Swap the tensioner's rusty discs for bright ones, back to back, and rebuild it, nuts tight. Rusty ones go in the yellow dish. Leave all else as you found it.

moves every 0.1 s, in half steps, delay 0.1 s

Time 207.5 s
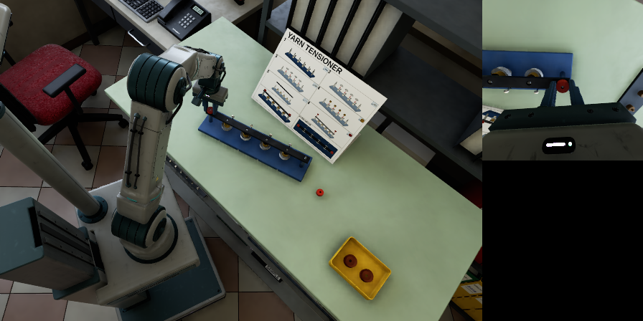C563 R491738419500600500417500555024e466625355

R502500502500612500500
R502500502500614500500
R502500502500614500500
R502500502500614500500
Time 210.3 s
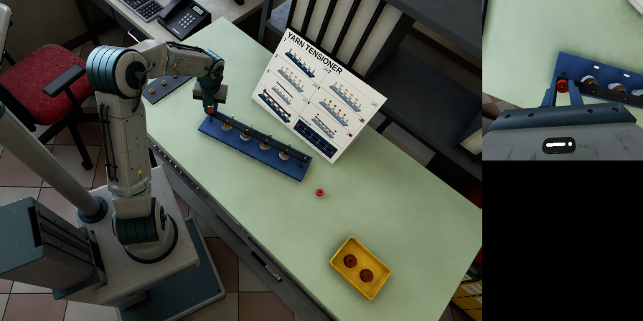C563 R491738420500600500598500480023e447629363

hold
hold
hold
hold
R500500498500498500520
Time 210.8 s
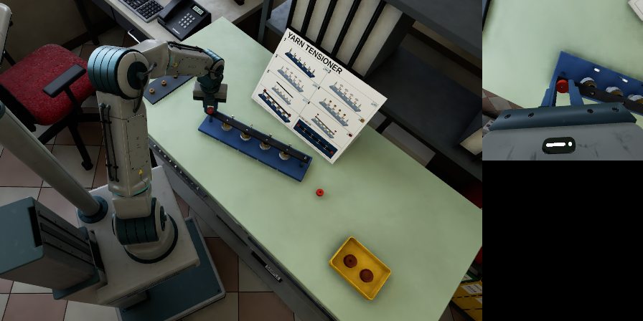C563 R490738420500600500600500494023e447629363

hold
hold
hold
R500496500
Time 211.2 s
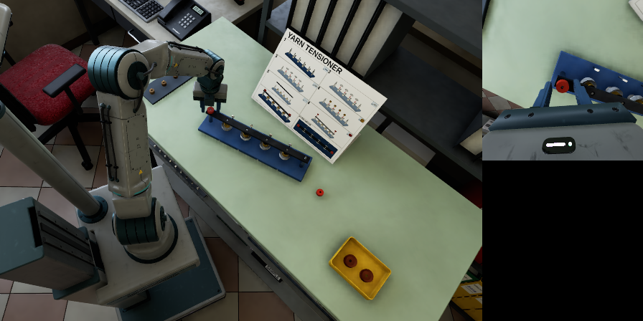C563 R491738420500600500600500495043e447629363

R500480500
R502462498500496500500
R513454491500478500500
R528458479500458500500
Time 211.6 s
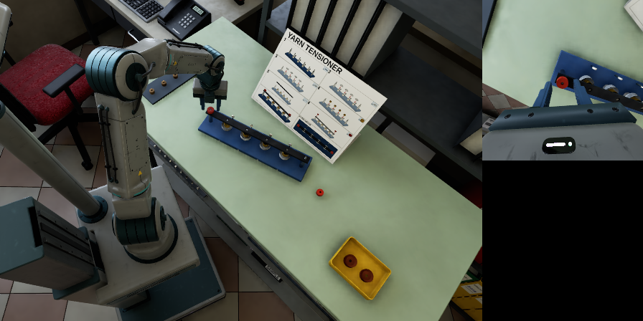C563 R491732419500600500600500501043e448626359

R554478461500446500500
R573498447500440500500
R584508439500436502500
R586508436500434502500
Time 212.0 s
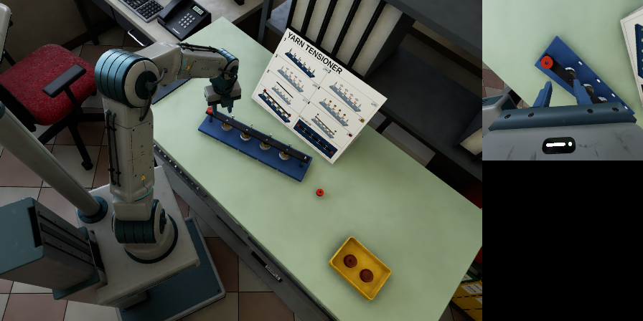C563 R505730409500600500590500543043e457623354

R588508436500434500500
R588510436500434500500
R588510436500434500500
R588508436500434500500
